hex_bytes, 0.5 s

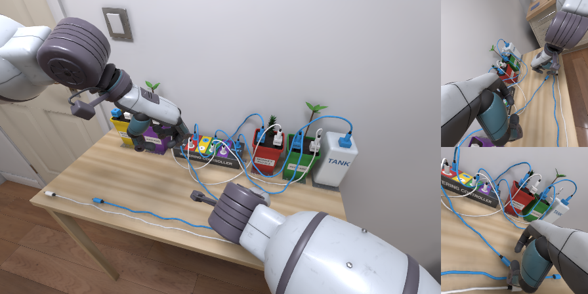R 90 539 305, 0 100 0, 60 0 80, 10, tips 24 37 133, 26 80 135, 9 54 93. L -141 337 391, -13 99 9, -92 -8 -37, 12, tips 24 -35 133, 26 -81 135, 9 -54 93. Base. Camera 578, 1 65 76, 100 -2 0

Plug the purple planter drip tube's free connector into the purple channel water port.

80E7F28CE800800800EA8800800800800800800800800800800800800800800800E4D800800800800800800800800800800800800
